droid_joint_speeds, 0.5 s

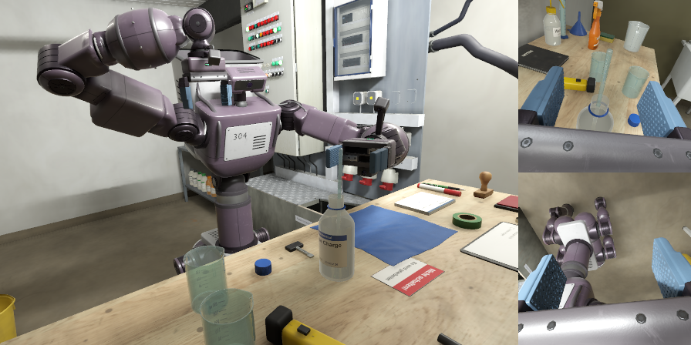R joints 149 95 -93 126 -52 99 -118, 459 -265 346, 0 0 -100, 0 -100 0, 94. L joints 89 31 -51 71 136 -25 115, 792 -128 223, 24 -97 1, -97 -24 0, 80. Torso joints 166. Camera 1182 -594 361, -81 52 -25, 56 83 -7

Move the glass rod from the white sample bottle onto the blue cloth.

[0.00, 0.00, 0.00, 0.00, 0.00, 0.00, 0.00, 0.00, 0.04, -0.19, 0.05, -0.20, 0.00, -0.02, -0.06, 0.72, 0.000]
